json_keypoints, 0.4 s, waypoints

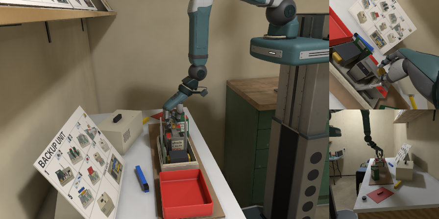R 533 25 146, 0 -2 -100, 100 6 0, 5, tips 6 34 125, 25 62 125, 7 44 71. Camera 785 1007 587, -20 -92 -35, -97 23 -5
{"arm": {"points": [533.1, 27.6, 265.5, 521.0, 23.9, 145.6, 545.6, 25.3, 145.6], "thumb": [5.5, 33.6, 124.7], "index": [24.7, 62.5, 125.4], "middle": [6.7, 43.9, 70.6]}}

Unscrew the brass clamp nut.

{"arm": {"points": [533.3, 27.8, 264.7, 522.6, 24.2, 144.8, 544.3, 25.4, 144.7], "thumb": [-2.4, 35.0, 124.5], "index": [31.7, 61.3, 125.3], "middle": [6.7, 44.0, 70.4]}}
